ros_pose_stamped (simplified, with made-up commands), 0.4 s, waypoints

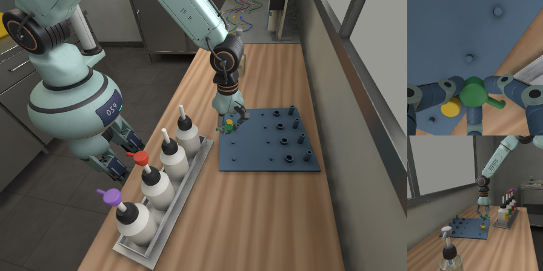R 567 -36 78, 0 -1 -100, -98 -18 0, 24, tips 0 -21 146, 16 9 146, -18 9 146. Base. Camera 642 -504 556, -23 64 -73, 97 23 -10
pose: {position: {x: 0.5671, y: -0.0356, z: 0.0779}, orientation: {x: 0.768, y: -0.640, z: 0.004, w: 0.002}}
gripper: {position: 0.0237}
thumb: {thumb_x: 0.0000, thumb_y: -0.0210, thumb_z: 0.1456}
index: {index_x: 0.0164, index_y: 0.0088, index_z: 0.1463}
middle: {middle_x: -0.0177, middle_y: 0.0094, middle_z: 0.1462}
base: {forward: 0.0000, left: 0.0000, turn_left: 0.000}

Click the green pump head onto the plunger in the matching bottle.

pose: {position: {x: 0.5460, y: -0.0586, z: 0.1702}, orientation: {x: 0.734, y: -0.679, z: 0.014, w: 0.012}}
gripper: {position: 0.0095}
thumb: {thumb_x: 0.0000, thumb_y: -0.0137, thumb_z: 0.1428}
index: {index_x: 0.0062, index_y: 0.0041, index_z: 0.1413}
middle: {middle_x: -0.0078, middle_y: 0.0044, middle_z: 0.1412}
